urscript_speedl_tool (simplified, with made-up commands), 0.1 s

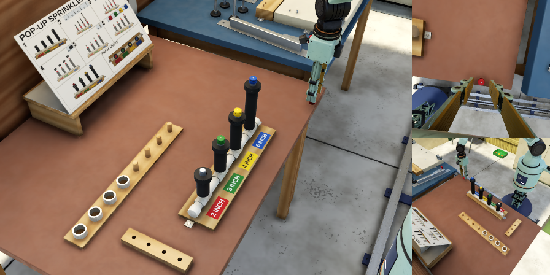R 396 1054 1346, 0 100 0, 47 0 88, 50. Camera 1109, 0 69 72, 100 0 0

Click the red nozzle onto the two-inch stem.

speedl(in_tool([-0.008, 0.004, 0.082, 0.00, 0.00, 0.00]), a=5)
rq_move(183)
